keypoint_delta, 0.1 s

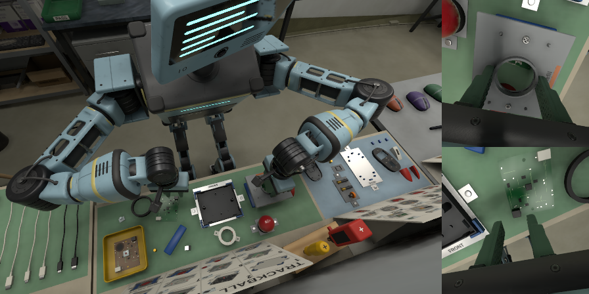R -136 672 231, 0 100 0, -100 0 -1, 32. L 182 661 259, -3 100 1, -28 -2 96, 57. Base. Camera 727, 2 85 52, 100 -3 0

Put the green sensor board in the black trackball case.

R499504499501501501501501501 L500500500503500489497499512 B500500500
